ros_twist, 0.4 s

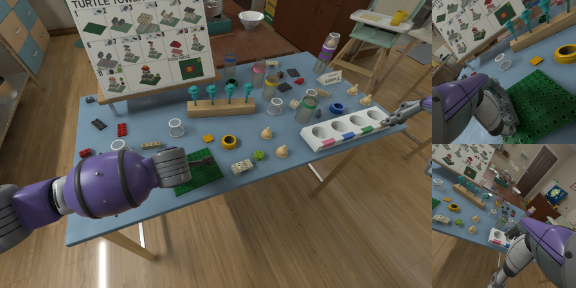R 388 -370 1021, 0 0 -100, 100 8 0, 96, tips 15 -12 123, 21 106 124, 4 106 125, -13 107 122. L 460 118 787, 0 -2 -100, -90 -44 0, 58, tips 15 -10 124, 24 -83 125, 6 -83 125, -10 -43 56. Base. Head 0 52. Camera 160 0 1312, 61 0 -79, 0 -100 0

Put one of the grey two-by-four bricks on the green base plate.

right_twist: {linear: {x: 0.000, y: 0.000, z: 0.000}, angular: {x: 0.00, y: 0.00, z: 0.00}}
right_gripper: {position: 0.096}
right_thumb: {thumb_x: 0.000, thumb_y: 0.000, thumb_z: 0.000}
right_index: {index_x: 0.000, index_y: 0.000, index_z: 0.000}
right_middle: {middle_x: 0.000, middle_y: 0.000, middle_z: 0.000}
right_ring: {ring_x: 0.000, ring_y: 0.000, ring_z: 0.000}
left_twist: {linear: {x: 0.001, y: 0.000, z: 0.005}, angular: {x: 0.00, y: 0.00, z: 0.00}}
left_gripper: {position: 0.060}
left_thumb: {thumb_x: -0.007, thumb_y: 0.088, thumb_z: 0.017}
left_index: {index_x: 0.003, index_y: -0.044, index_z: 0.005}
left_middle: {middle_x: 0.001, middle_y: -0.041, middle_z: 0.007}
left_ring: {ring_x: 0.000, ring_y: 0.000, ring_z: 0.000}
cmd_vel: {linear: {x: 0.000, y: 0.000}, angular: {z: 0.000}}
head: {pan: 0.00, tilt: 0.00}
